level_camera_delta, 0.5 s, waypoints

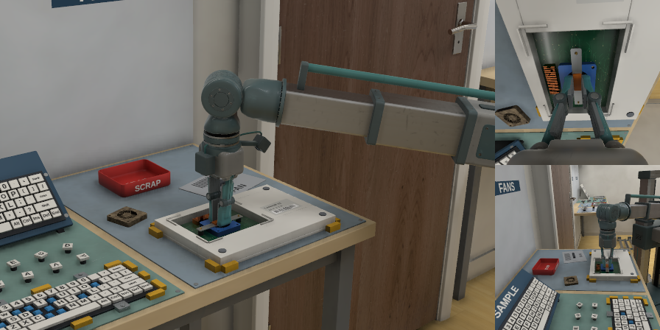R -35 619 1360, -1 100 0, 66 1 -75, 11. Base. Camera 653, 1 36 93, 100 -2 0

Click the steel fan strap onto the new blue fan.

R500499500500500500513 B500500500
